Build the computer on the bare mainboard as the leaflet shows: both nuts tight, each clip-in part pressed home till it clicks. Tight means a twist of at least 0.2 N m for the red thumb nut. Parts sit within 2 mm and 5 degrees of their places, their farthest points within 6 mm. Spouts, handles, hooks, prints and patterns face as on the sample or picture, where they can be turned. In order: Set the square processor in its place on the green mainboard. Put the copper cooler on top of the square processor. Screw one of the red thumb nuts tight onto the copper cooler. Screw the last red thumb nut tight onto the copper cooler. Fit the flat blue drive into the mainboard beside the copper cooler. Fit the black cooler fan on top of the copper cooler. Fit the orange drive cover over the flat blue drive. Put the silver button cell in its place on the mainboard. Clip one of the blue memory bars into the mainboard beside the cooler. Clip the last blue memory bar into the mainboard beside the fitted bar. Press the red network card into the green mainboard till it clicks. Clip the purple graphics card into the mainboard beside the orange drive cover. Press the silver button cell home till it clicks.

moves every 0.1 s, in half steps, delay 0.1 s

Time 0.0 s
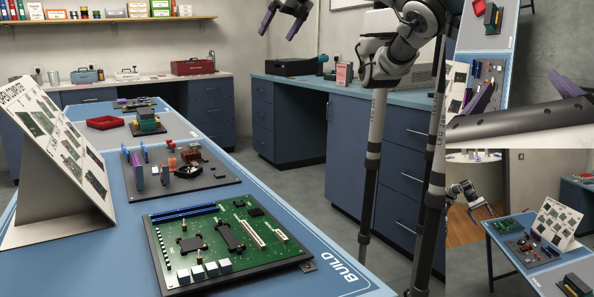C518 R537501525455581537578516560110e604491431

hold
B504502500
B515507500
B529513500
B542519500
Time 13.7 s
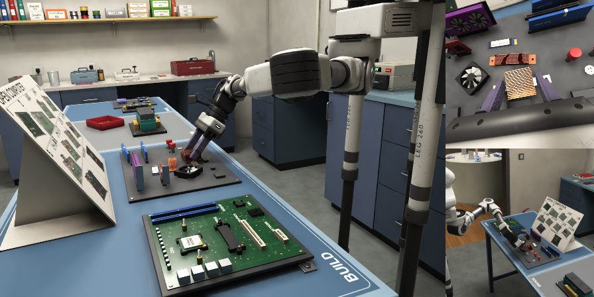C518 R469582488441577478465500594050e533519416

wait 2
R500498500500500500492
R500484498
R501466492
R504458465
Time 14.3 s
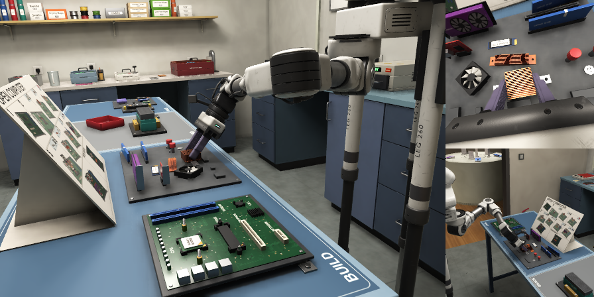C518 R469581487441577478465500594049e533518416

R508460433
R511472400
R515484381e626486448
R514490373e633492455
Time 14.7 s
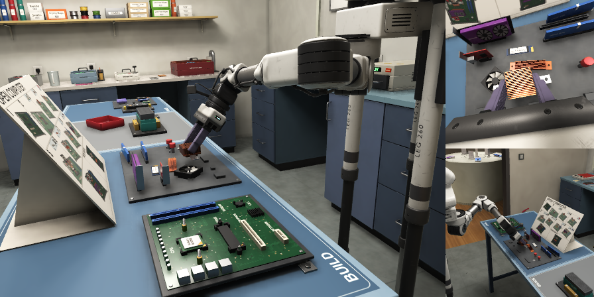C518 R471573474441577478465500594049e548514408

R514492373e629494467
R514492373e622496478
R516492375e610496490
R516492375e598496498
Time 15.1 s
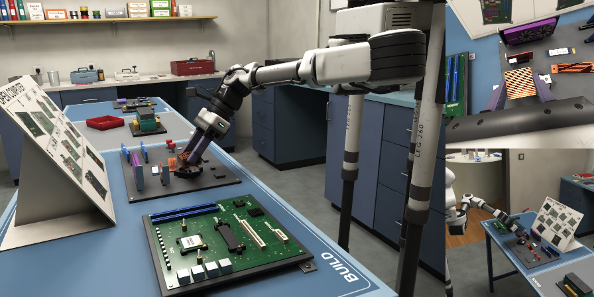C518 R473571443441577478465499594049e581512400

R514492373498502500500e587496503
R514492373e577502504
R516492375e563504506
R516494375e551500508
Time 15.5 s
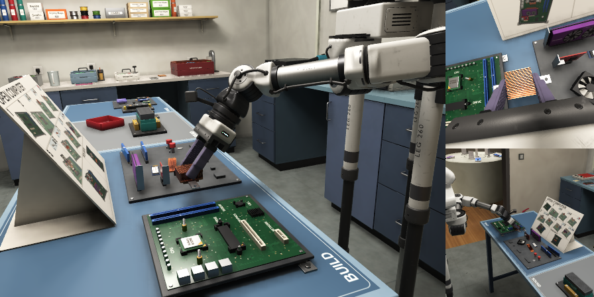C518 R476570419440577478466500594049e595512401

R514494375e539500507
R515494377
R515496383
R513500398
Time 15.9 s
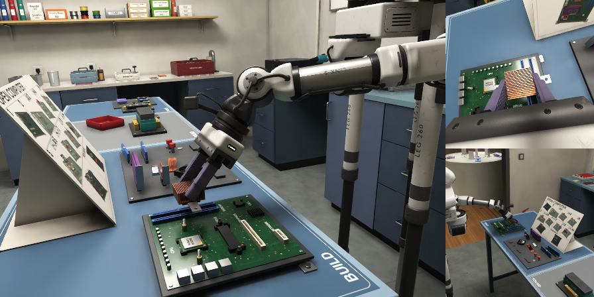C518 R479569392440577478466500594049e604513402

R511504416
R507514447
R502520471
R501514490
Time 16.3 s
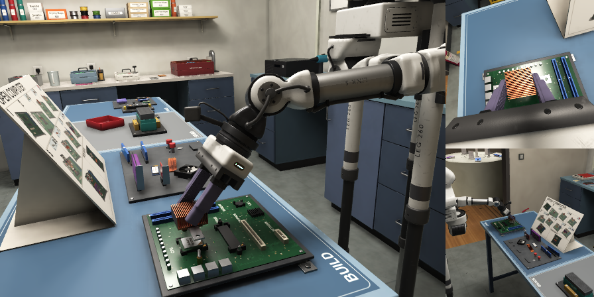C518 R481570374440577478466500594049e605517402

hold
R502500500500502500500
hold
hold
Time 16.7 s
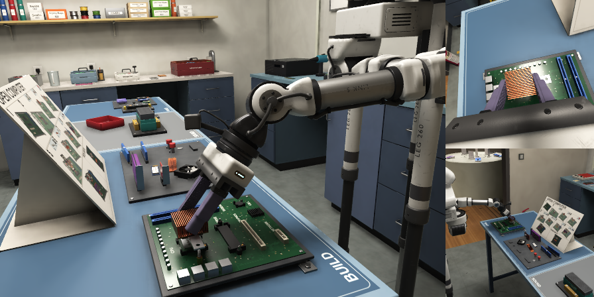C518 R481572373440577478466500594049e605518401

R500502502
R501506504502500500500
R501508504
R500508500
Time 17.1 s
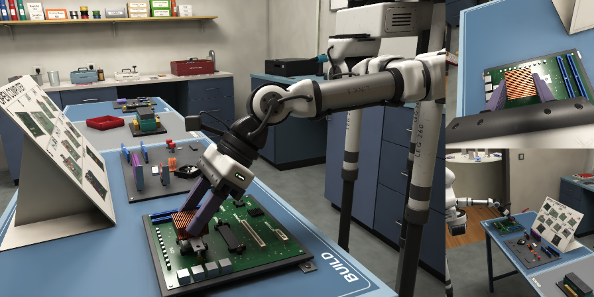C518 R481573373440577479466499594049e605519401

R500510500
R500512500
R500512502
R500510500
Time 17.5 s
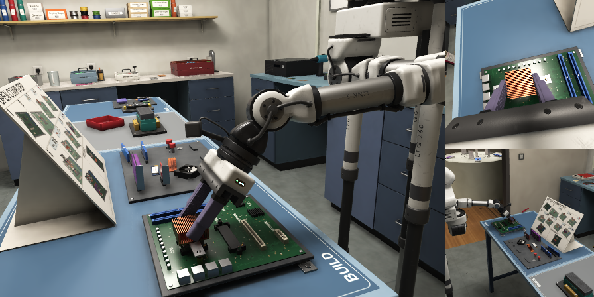C518 R481575373440577479466499594049e605520401

hold
hold
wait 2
R502502500500500498511
hold
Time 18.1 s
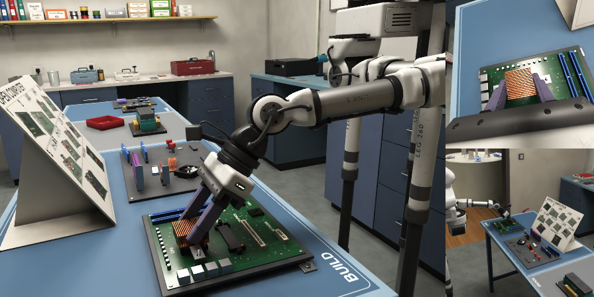C518 R481576373440577479467499594049e605521401

R500502500
hold
hold
hold
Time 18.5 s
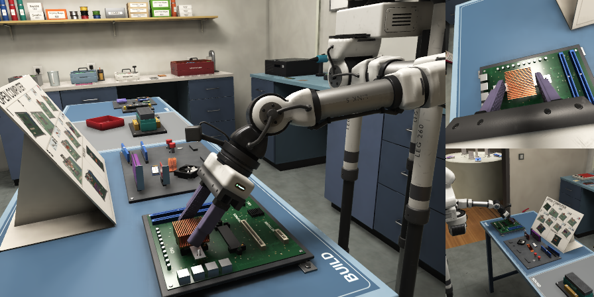C518 R481577373440578479467499594060e604521401

R500492500
R500480500
R500470502
R501464504500498500500
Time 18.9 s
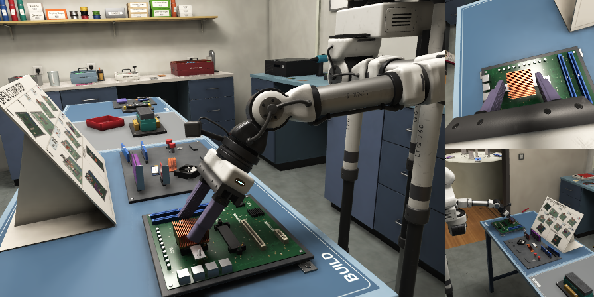C518 R481574373441578479467500594060e604520401

R496464519502494498475
R489468544503490494500
R481478575505484489500
R476490600506478487500
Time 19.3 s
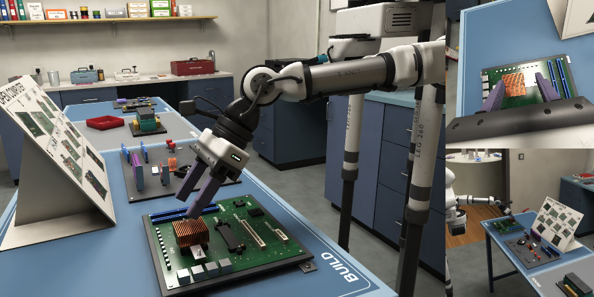C518 R479567380444580477461499592053e603514402

R474498614508474485500
R475500618508472485500
R475500620510472487500
R475502620512472486500
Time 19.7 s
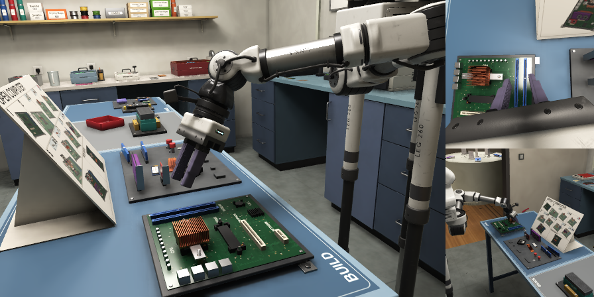C518 R475566404458587472444500583035e589503402

R473502620512472486500e400502507
R473500622512472486500e395510511
R475502622512472486500
R475504620513472488500
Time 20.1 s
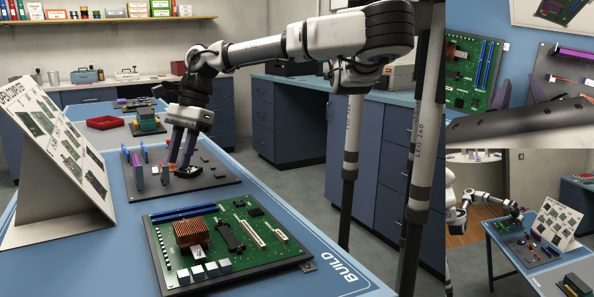C518 R469567434475593473426500567035e562501406

R475508622515474488500
R475510622517474490500
R473512622515472490500
R473510622515472492500
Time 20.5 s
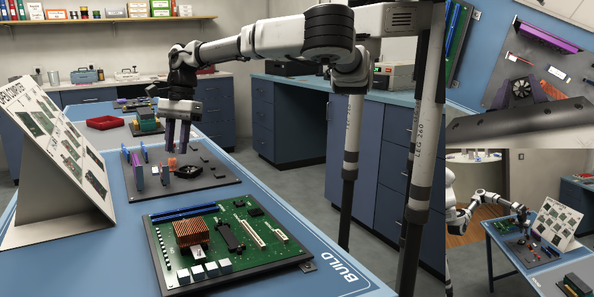C518 R464568457486597479415500553035e546501412

R473510624517474492500
R473510622517474492500
R473510620515472494500
R473510618516474496500
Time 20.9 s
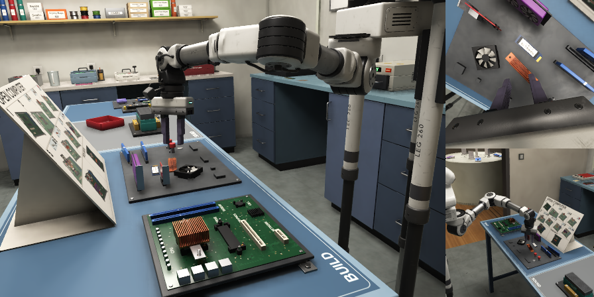C518 R459570483496599488406501534035e527504425

R475508608516476498500
R480508593514480498500
R485514569510486499500
R489520542506490499500
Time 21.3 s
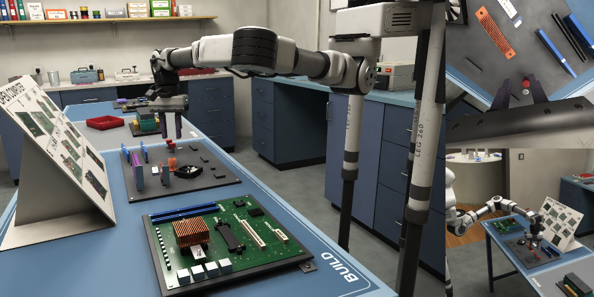C518 R454572506500600498402500518035e514507437

R495518521504494499500
hold
hold
hold
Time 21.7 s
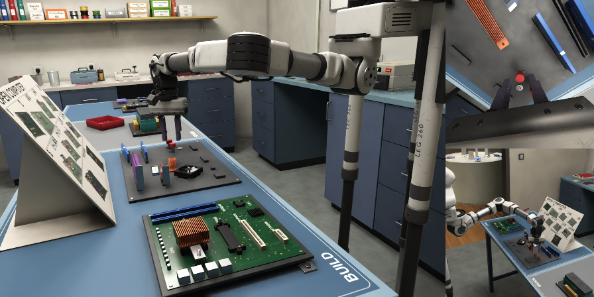C518 R453575510501600500401501514035e511510441

hold
R500508500
R500518502500500502500
R500522502
R500520500
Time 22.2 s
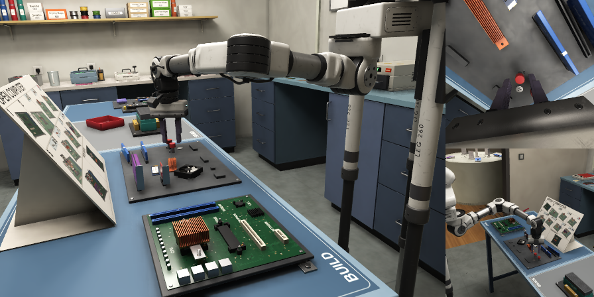C518 R453578510500600500401500515035e511511440

R500514500
R500508500500500500465
hold
hold
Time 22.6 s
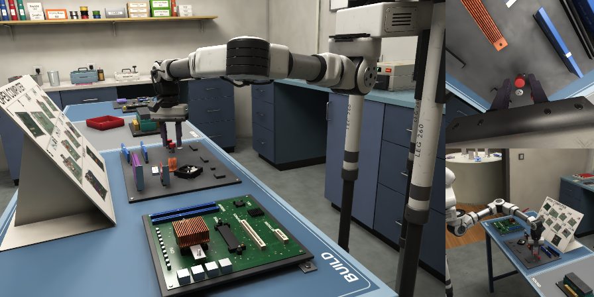C518 R453580510500600500401500514035e511512440

hold
hold
hold
R500498500
R500486500e500500500
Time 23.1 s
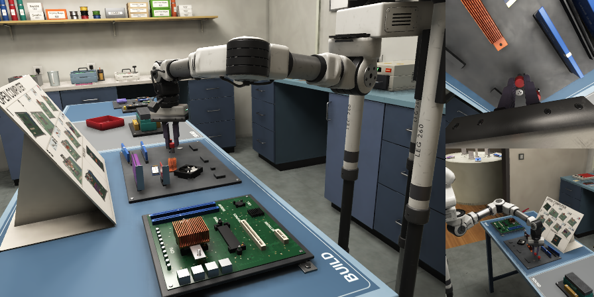C518 R453580510500600500401500514018e511512440

R502472498
R504462481500494500500
R509456459500486500500
R516462423500472500500
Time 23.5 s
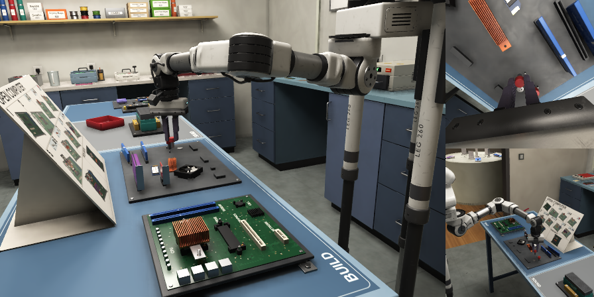C518 R454574507499600500401499511018e512510439

R521474395500462500500
R525480378500458498500
R526480374500456498500
R526480374500456500500e577490440
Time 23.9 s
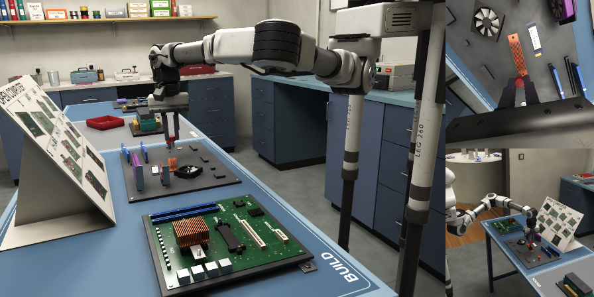C518 R458568484500600500401500483018e525505426

R526480374500456500500
R526482374500454498500
R526482374500454498500
R526484374500456500500
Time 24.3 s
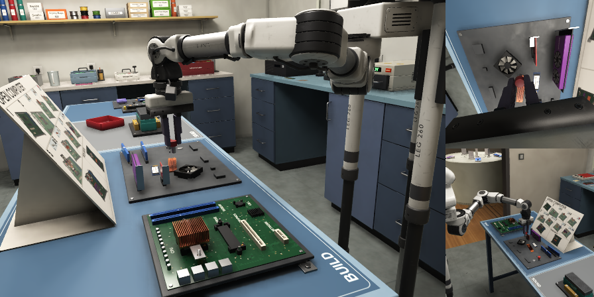C518 R464564457500600500413500451018e542503414

R526490374500456500500
R526498374500456498500
R526506374498456498500e552508479
R526510374498454500500
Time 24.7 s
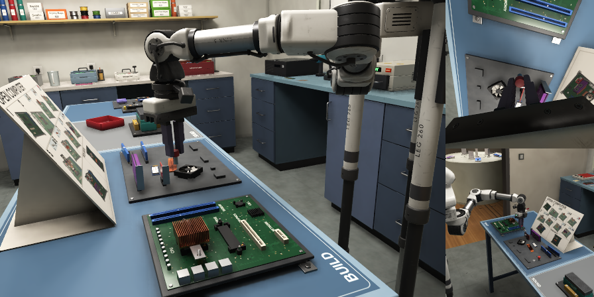C518 R469562429500600501434501425018e556501408

R526510374500454500500
R527510376500456500500
R525510380498458500500
R523512394498462500500
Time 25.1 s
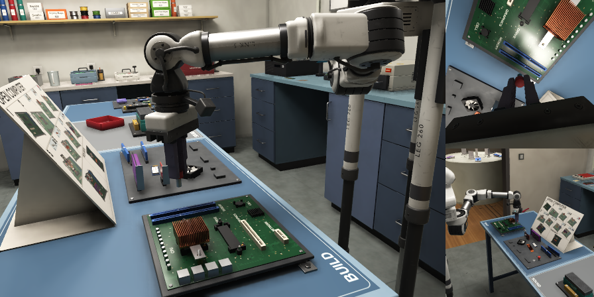C518 R475565399500600501466501406018e565504404

R519514415500470500500
R511520444500480500500
R506524471498490500500
R501516490498496500500
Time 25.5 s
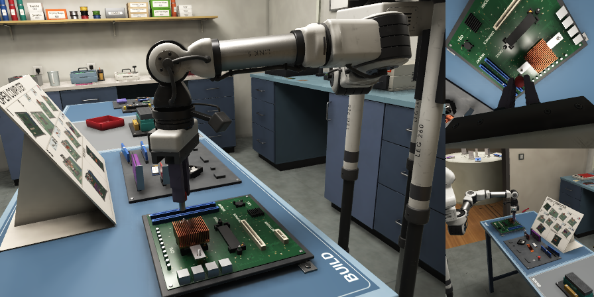C518 R478568386500600501482501402018e566506404

hold
R500500500
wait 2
R500504502500498500500
R502508502500494500500
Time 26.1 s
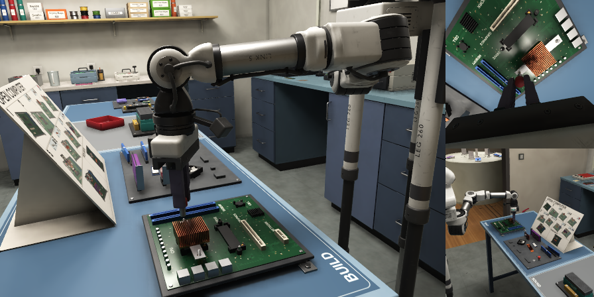C518 R478570385500600500483500402018e567507403

R502510500500492500500
R500510500500492500500
R498512500500492500500
R500514500500502500500
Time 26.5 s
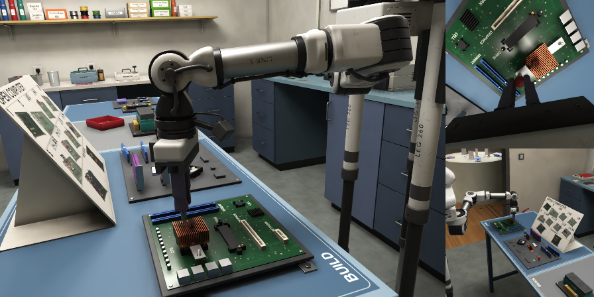C518 R478571385500600500488500401018e567507403

R500508500500546500500
R500504500500592500500
R500504500500616500500
R500504500500622500500
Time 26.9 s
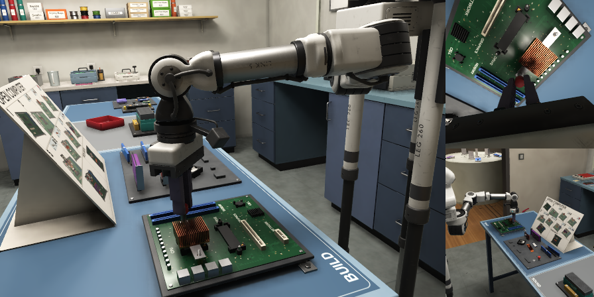C518 R478573385500600500448500415018e567510403

R500504500500622500500
R500504500500622500500
R500504500500622500500e499522496
R498504500500622500500
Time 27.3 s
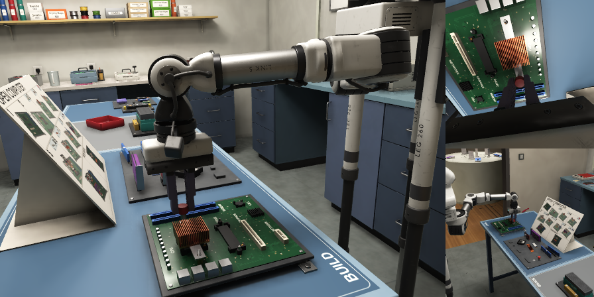C518 R478573385500600500403500477018e567512402

R498504500500622500500
R500504502500622500500
R500504502500622500500
R500504502500622500500
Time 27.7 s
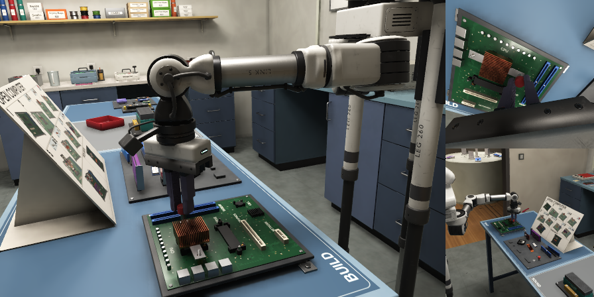C518 R478573385500600500422500562018e567515402

R500504502500622500500
R500504502500622500500
R500504502500622500500
R500504502500622500500
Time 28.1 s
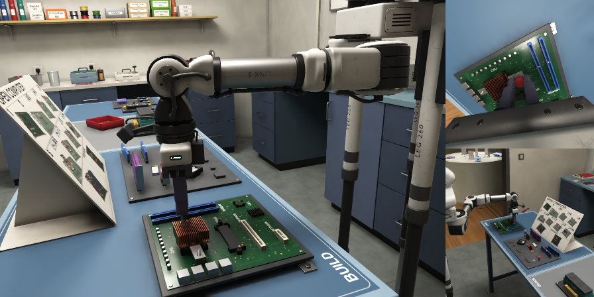C518 R478573385500600500500500600018e567517401

R502504502500622500500
R502504502500622500500
R502504502500622500500
R502504502500622500500
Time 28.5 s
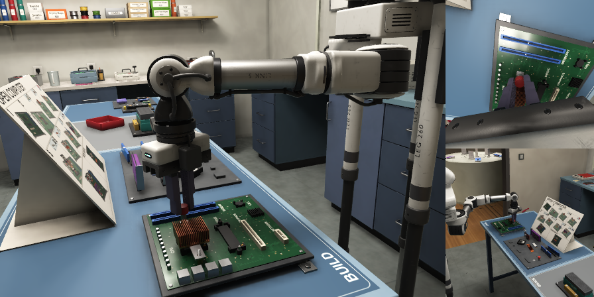C518 R478573385500600500578500563018e567518401

R502504502500622500500
R502504500500622500500
R502504500500622500500
R502504500500622500500
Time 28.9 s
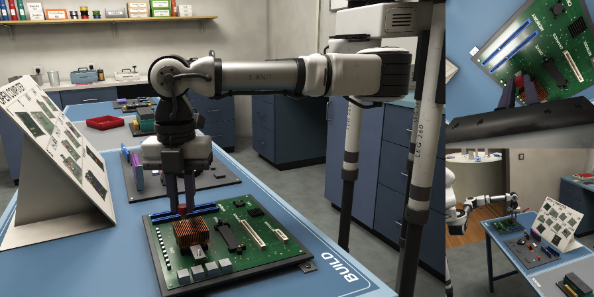C518 R478573385500600500598500478018e567519401

R502504500500622500500
R502504500500612500500
R502504500500572500500
hold
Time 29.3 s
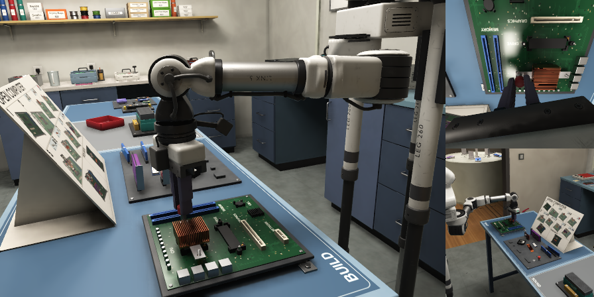C518 R478573385500600500546500411018e567520401

hold
hold
R502504500500500500510
R502504500500500500506
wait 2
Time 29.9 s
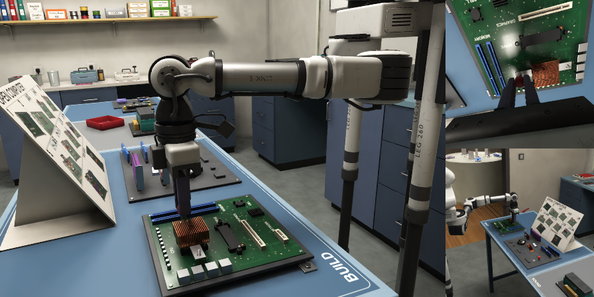C518 R478573385500600500535500406018e567520401

hold
R500500500
R500500500500474500500
R500500500500426500500
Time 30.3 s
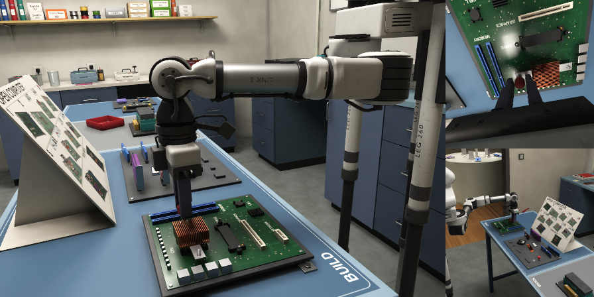C518 R478574385500600500537500407024e567521401

R500498500500394500500e500500500
R500498500500382500500
R498500500502380500500
R498500500500380500500
